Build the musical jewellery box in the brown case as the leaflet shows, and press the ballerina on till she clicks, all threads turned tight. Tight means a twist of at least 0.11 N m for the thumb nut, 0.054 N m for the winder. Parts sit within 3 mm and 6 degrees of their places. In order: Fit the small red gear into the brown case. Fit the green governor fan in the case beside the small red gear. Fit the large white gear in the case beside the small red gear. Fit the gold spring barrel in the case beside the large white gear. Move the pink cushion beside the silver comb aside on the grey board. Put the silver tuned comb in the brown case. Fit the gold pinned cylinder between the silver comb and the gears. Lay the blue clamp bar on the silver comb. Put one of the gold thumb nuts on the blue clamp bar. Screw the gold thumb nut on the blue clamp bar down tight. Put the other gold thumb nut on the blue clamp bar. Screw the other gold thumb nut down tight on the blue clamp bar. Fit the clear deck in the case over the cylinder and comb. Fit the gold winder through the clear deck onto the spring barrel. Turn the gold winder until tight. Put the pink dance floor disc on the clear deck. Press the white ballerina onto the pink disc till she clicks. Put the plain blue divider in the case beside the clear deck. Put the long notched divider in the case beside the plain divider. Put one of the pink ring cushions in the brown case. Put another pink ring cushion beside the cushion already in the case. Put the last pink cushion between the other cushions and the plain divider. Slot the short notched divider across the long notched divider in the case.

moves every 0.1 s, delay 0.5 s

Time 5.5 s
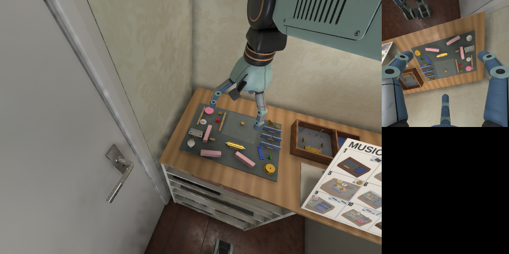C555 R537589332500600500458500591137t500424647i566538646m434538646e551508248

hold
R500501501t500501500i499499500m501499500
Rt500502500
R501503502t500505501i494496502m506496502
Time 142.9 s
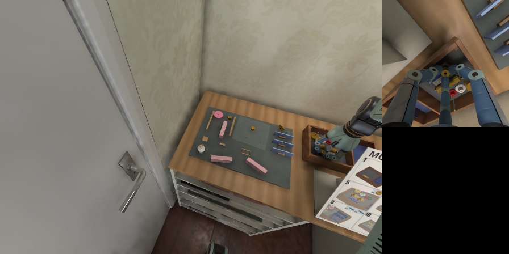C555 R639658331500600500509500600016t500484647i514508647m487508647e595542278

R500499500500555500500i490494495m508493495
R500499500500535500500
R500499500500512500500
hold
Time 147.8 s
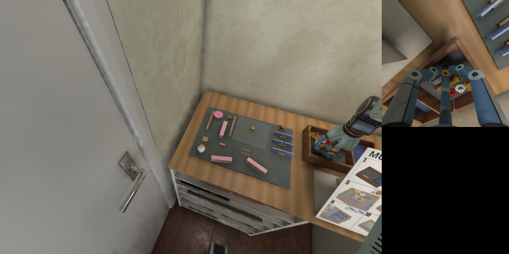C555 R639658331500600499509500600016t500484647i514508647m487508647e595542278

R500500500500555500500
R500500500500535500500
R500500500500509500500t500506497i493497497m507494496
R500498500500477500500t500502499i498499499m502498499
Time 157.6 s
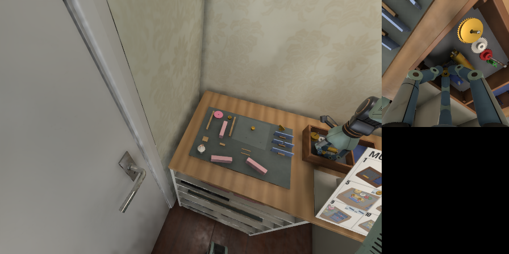C555 R638658331500600499599500488013t500486647i513507646m488508647e595543278

R500498500500453500500t500499500i501500500m499501500
R500497500500443500500t500497500i503501500m498502500
R500497500500441500500t500496500i504502500m497503500
R500499500500441500500
R500501500500440500500i501501500m498501500
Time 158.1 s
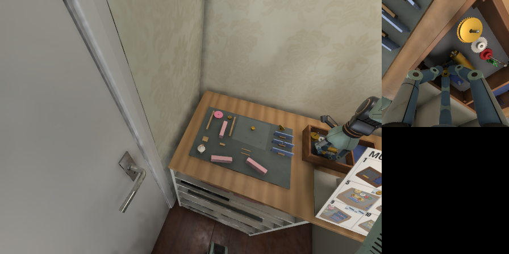C555 R639658331500600499600500494013t500486647i513507646m487507647e595543278

R500502500500440500500
R500502500500444500500t500506499i495498500m505496499
R500502500500466500500
R500502500500494500500t500506500i496497500m505497500
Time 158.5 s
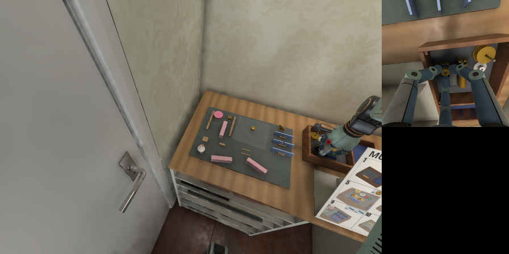C555 R638657331500600499579500562019t500483647i515508646m485509647e595542277

R500501500500524500500t500500499m501500500
R500501501500545500500t500504498i495497497m505497497
R500501501500556500500t500507496i491496495m509494494
R500501500500559500500t500510496i488496494m511492493
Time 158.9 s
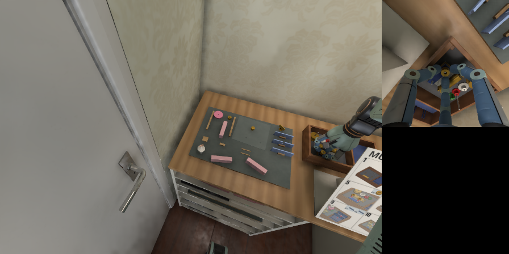C555 R638658331500600500504500600021t500482647i516509647m484509647e595542277

R500501500500559500500
R500500500500559500500
R500500500500559500500
R500500500501555500500t500508496
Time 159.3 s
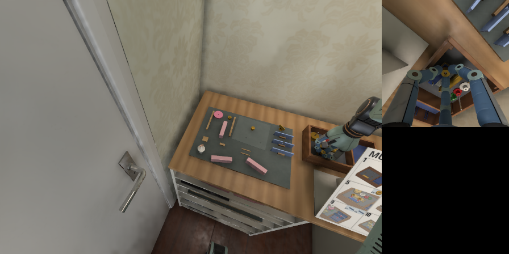C555 R639658331500600500528500596015t500485647i514507647m487508647e595542278

R500500500501536500500
R500500500500510500500t500506497i491497496m508494496
R501499500500477500500t500502499i497499499m503498499
R500498500500452500500t500499500i501500500m499501500
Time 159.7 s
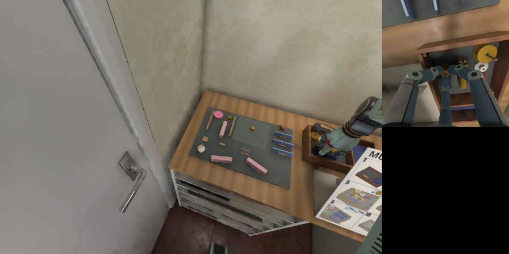C555 R638658331500600499592500539013t500486646i513507646m488507646e595543278

R500497500500443500500t500497500i503501500m498502500
R500497500500441500500t500497500i504501500m498502500
R500498500500440500500
R500500500499440500500t500498500
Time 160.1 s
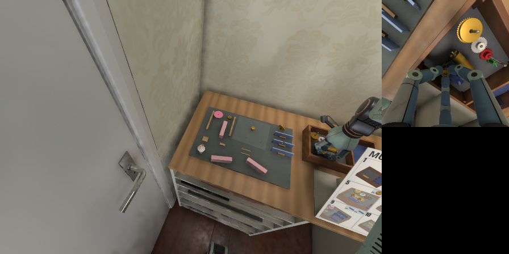C555 R638658331500600500599500489013t500486646i513507646m487507646e595542278

R500502500499441500500i500501500m499501500
R500503500500445500500t500505500i495498500m505497500
R500503500500468500500t500505500i495498500
R500502500500494500500t500505500i495498500
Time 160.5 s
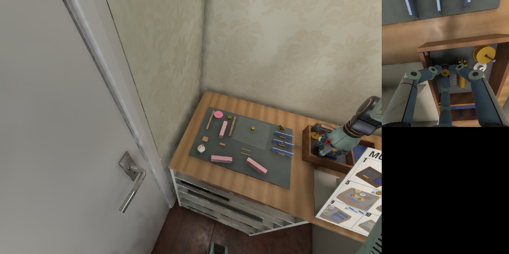C555 R638657331500600500571500571020t500482647i516508647m485509647e595542277

R500501500500523500500t500501499i498499499m503498498
R500501500500544500500t500505498i494497497m507496496
R500501500500555500500t500508496i490495494m510493494
R500501500500559500500t500510496i488495494m511489493
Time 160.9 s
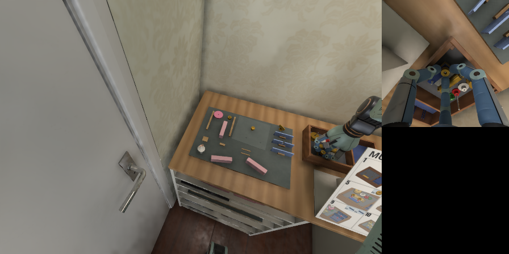C555 R638658331500600500504500600020t500482647i516509647m485509647e595542277

R500501499500560500500t500510495m508486493
R500500499500560500500i490496495m505487494
R500500499500560500500m505486495
R500500500500556500500
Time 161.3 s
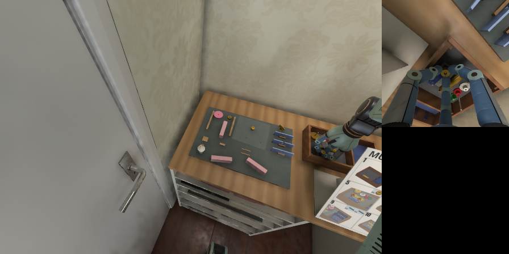C555 R639658331500600500527500596015t500484647i514507647m488510647e595543278

R499500500500536500500
R499500499500508500500t500507497i493497497m505490496
R499499499500477500500t500502499i498499499m502497499
R499498500500453500500t500499500i501500500m499501500
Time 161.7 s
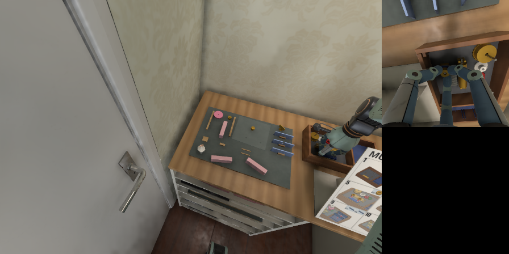C555 R639658331500600499592500540013t500485647i512507646m490510646e595543278

R499497500500442500500t500497500i503501500m498502500
R500496500500439500500t500496500i504500500m498502500
R500498500500440500500t500497500
R500501500500441500500t500499500m497500500
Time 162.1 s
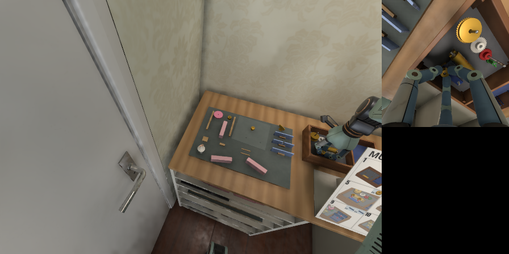C555 R639658331500600499599500489013t500485647i512507646m489509647e595543278

R500502500500441500500i501501500
R500502500499444500500t500505500i496498500m504494500
R500502500499467500500t500505500m504495500
R500502500500494500500t500505500i496498500m505496500
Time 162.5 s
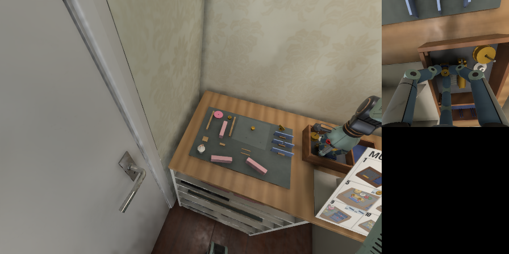C555 R639657331501600500571500571020t500481647i515509646m487511647e595542277

R500502500500523500500t500501500i499500500m502498499
R500502500500545500500t500504498i495497498m506496497
R500501500500556500500t500507496i491495495m510493494
R500501499500559500500t500510495i488494493m511489492
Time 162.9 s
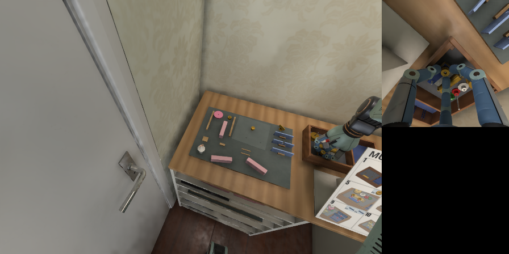C555 R638658331500600500504500600020t500482647i516509647m485510647e595542278

R500501499500560500500i489495494m509486492
R500500499501560500500m505482494
R500499499501559500500i491496496m501482496
R499500499500556500500
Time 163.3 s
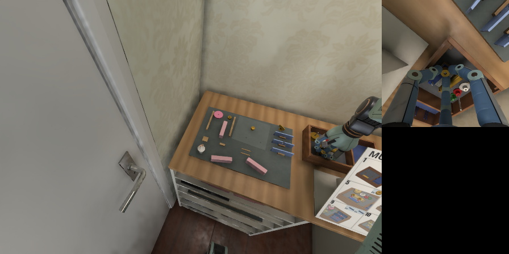C555 R639658331501600499528500596015t500484647i514507647m488510648e595543278

R499500499500535500500
R499500499500513500500
hold
hold
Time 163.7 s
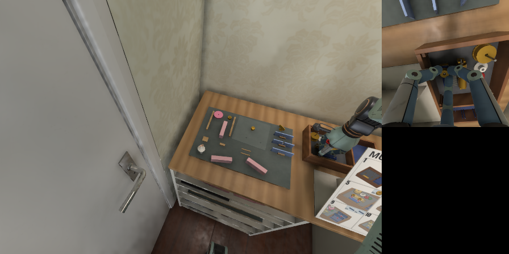C555 R639659331500600500592500540012t500484647i511507646m494512645e595543278

hold
R498500499500496501500t500508497i494497497m505491496
R498499499500475501500t500503499i498499499m501496499
R499498499500452500500t500499500i501500500m499500500
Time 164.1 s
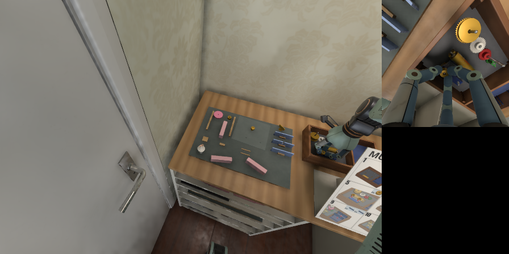C555 R639658331501600500599499487012t500484647i511507646m492511646e595543278

R499497499500442500500t500497500i503501500m497501500
R499496499500439500500t500496500i504501500m497501500
R500498500500440500500
R500500500500440500500t500499500
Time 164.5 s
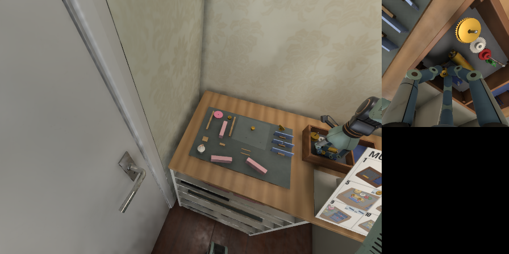C555 R639658331500600500600500493013t500484647i511507646m492511646e595543278

R500502500499440500500i502500500m496499500
R500503500499445500500t500506500i496497500m502492500
R500503500500467500500i496497500m502493500
R500502500501495500500t500506500
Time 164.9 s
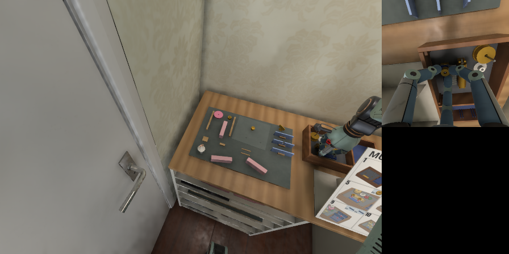C555 R639657331500600500578500562018t500481647i513509647m490513647e595542277

R500501500500523500500t500502499i498499499m502498499
R500501500500545500500t500505497i494496497m506495496
R500501500500555500500t500508495i490494494m510492493
R500501500500559500500t500510495i488495494m511490493
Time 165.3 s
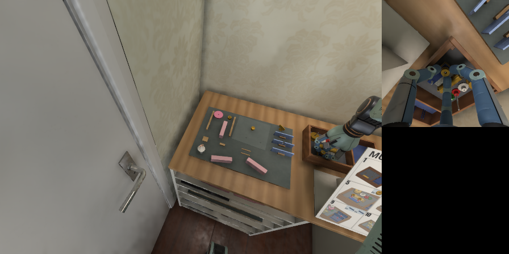C555 R638658331500600499503501600019t500482647i515509647m487511647e595543278

R500501499500559500500i489496494m508487493
R500500499500560500500
R500500500500560500500
R499500500500556500500
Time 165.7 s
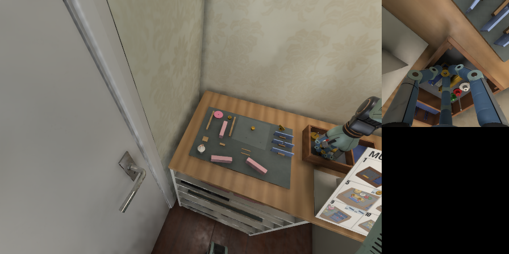C555 R639658331500600500528500596015t500484647i513507647m489510647e595543278

R499500500500536500500
R499500500500513500500
Rm508488494
hold
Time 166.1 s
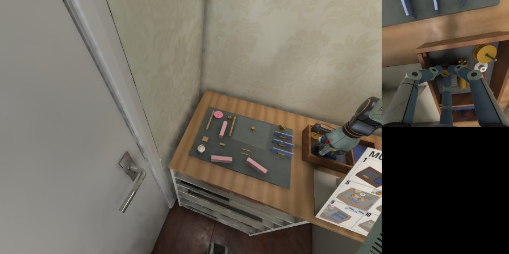C555 R639658331500600500592500540013t500485647i512507646m490510646e595543278

Rt500507497i492497496m507492496
Rt500502499i497499499m502497499
Rt500499500i501500500m499501500
Rt500497500i503501500m497501500
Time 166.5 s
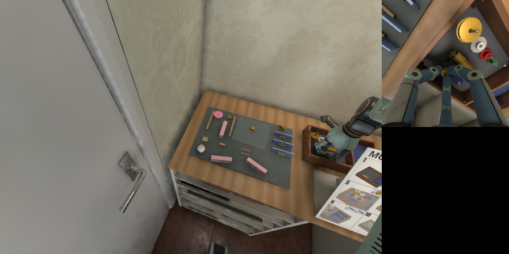C555 R639658331500600499599500487013t500485647i512507646m490510646e595543278

Rt500496500i503501500m497501500
Rt500497500
Rt500499500
Rm498500500
R501500500500496500500
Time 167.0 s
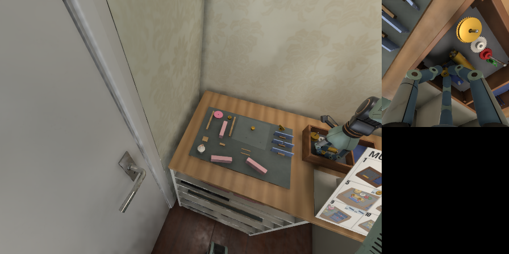C555 R638658331500600499599500487015t500484647i513508646m489511647e595543278

R501499500500475500500
R500498500500453500500
R500497500500442500500i500501500m499499500
R500497500500441500500i501501500m498499500
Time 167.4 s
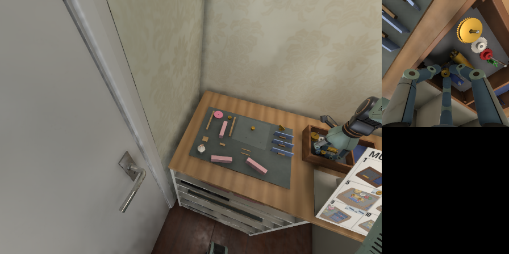C555 R638658331500600499599500487021t500481647i516509646m487512646e595543278

R500499500500441500500m498499500
R500501500500440500500
R500502500500441500500m499499500
R500502500499445500500t500505500i496498500m503497500
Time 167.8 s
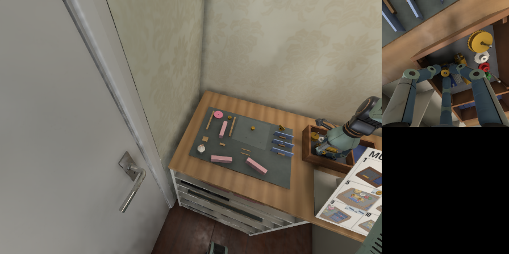C555 R638658331500600500594500534021t500481647i516509646m486512646e595542278

R500502500499467500500
R500502500500494500500t500505500i496498500m504497500
R500501500500523500500t500500499i496497500m504498500
R500501500500545500500t500501500i499499500m501500500
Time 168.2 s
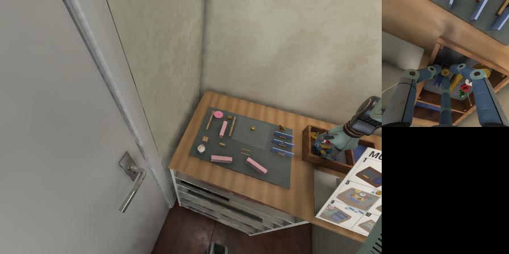C555 R638658331500600500533500594023t500481647i517509647m484510646e595542277

R500501500500556500500t500506498i493497497m505496497
R500501500500559500500t500511495i488495493m510492493
R500501500500560500500t500514493i484493490m514489491
R500500500500559500500
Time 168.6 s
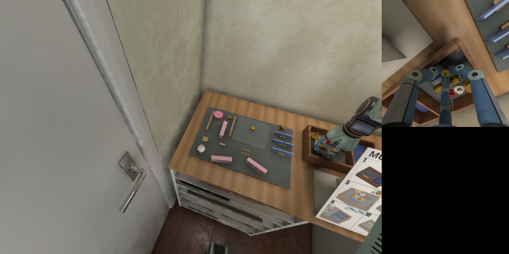C555 R639658331500600500501500600016t500485647i514508647m486508647e595543278

R500500500501559500500t500512494m513489492
R500500500501556500500i485494492
R500500500500534500500
R500500500500513500500
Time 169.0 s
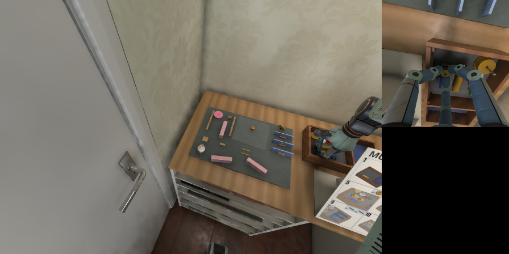C555 R638658331500600499574500567013t500486647i513506646m488508646e595543278

hold
hold
Rt500509496i489495494m509491494
Rt500503498i496498498m503497498
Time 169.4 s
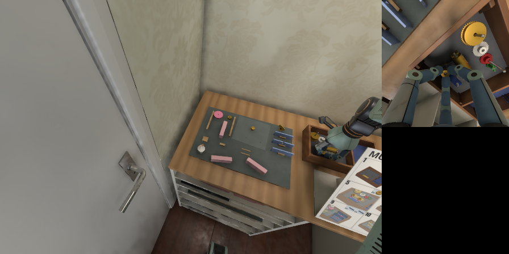C555 R638658331500600500600500492012t500486646i512507646m488508646e595543278

Rt500499500i501501500m499501500
Rt500497500i503502500m498502500
Rt500497500i503502500m497502500
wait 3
R500500500500496500500
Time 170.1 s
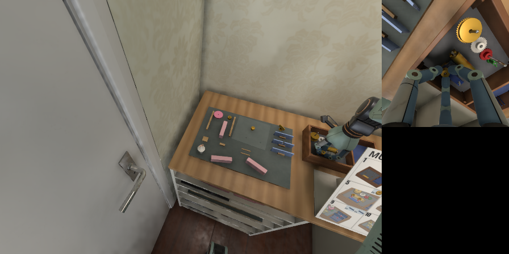C555 R638658331500600500599500487016t500485647i514508646m487509646e595543278

R500499500500475500500
R500498500500453500500t500499500
R500497500500443500500m499499500
R500497500500441500500
R500499500500441500500
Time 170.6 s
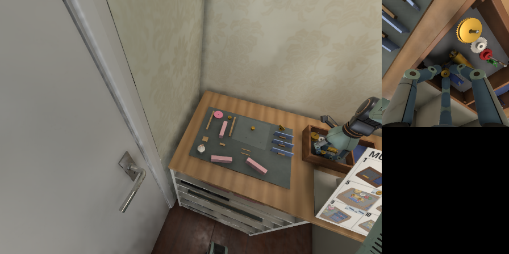C555 R638658331500600500599500487021t500482647i516509646m485510646e595543278

R500500500500441500500
R500502500500440500500i501501500
R500503500500444500500t500505500i496498500m503498500
R500503500500466500500
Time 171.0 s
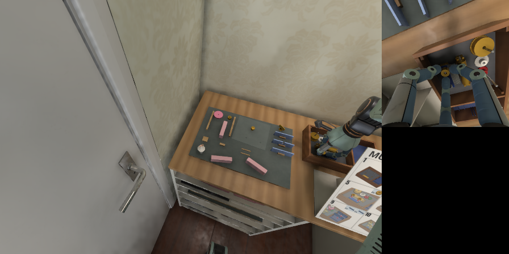C555 R638658331500600500590500544022t500481647i516509646m484510646e595542277

R500502500500495499500t500505500m503498500
R500501500500523499500t500499500i496497500m504498501
R500500500500544500500t500501499i499499499m501500500
R501500500500556500500t500506497i493497496m506496496
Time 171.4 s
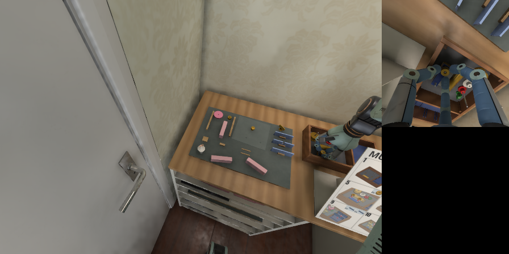C555 R638658331500600500524500597022t500481647i516509646m484509646e595542277

R501501500500558500500t500511495i488494493m511492493
R500500499500560500500t500514494i485492491m512487491
R500500499500560500500i486493492m509484492
R500500499500560500500t500513494m505486494
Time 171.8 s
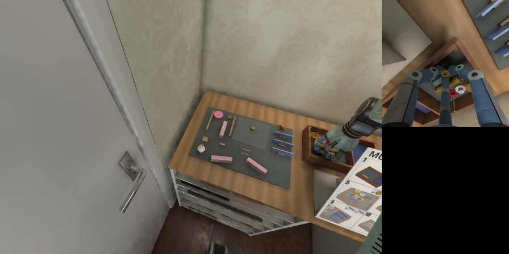C555 R638658331500600500509500600016t500484647i513507647m486508647e595542278

R500500499500556500500
R500500499500535500500
R500500499500513500500
hold
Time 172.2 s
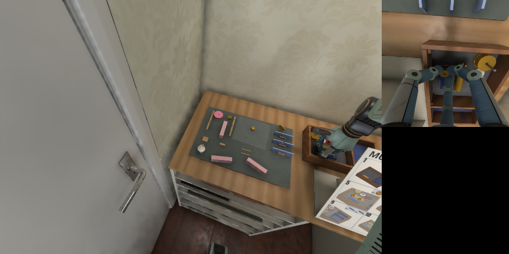C555 R638659331501600500581500559012t500485646i512506646m492512645e595543278

hold
Rt500510495i491494495m506493496
Rt500503499i497498499m501496499
Rt500499500i501501500m499500500
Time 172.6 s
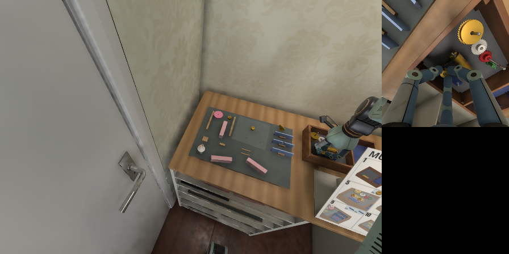C555 R639659331500600499599500489012t500485647i511506645m491511645e595543278

R499500499t500497500i503501500m497501500
Rt500497500i502501500m497501500
hold
Ri500500499
Ri500500499
R500500500500496500500
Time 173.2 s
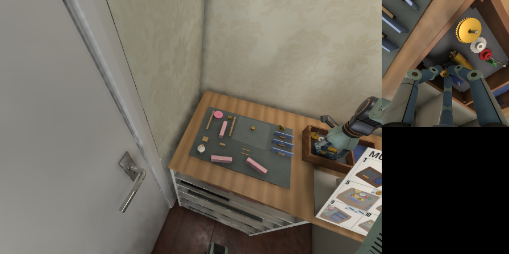C555 R639659331500600499599500487016t500483647i513507646m490513645e595543278

R500498500500475500500
R500497500500453500500
R500497500500443500500
R500498500500441500500i501501501m499499501
R501499500500441501500i502501501m497498501
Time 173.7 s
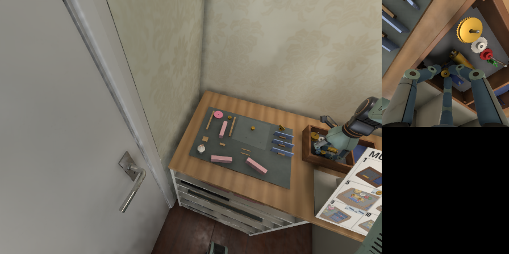C555 R638659331500600499599500487019t500481647i514508646m488513645e595543278

R501500500500440500500t500499500m496497501
R500502500500440500500i502501501
R499503500499445500500t500506500i497498501m502496501
R500503500499466500500
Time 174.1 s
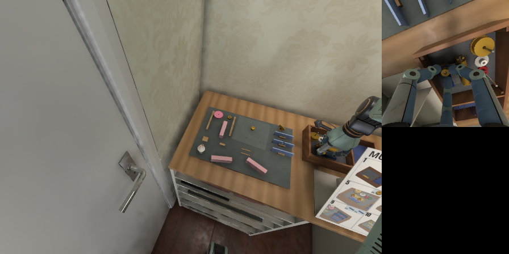C555 R638658331501600500590500544019t500481647i514508645m488513645e595542277

R500502500500490500500t500506500i495498500m504497500
Rt500501499m505497499
Rt500505497i494497497m506496497
R500501500500501500500t500512494i486492492m514492492
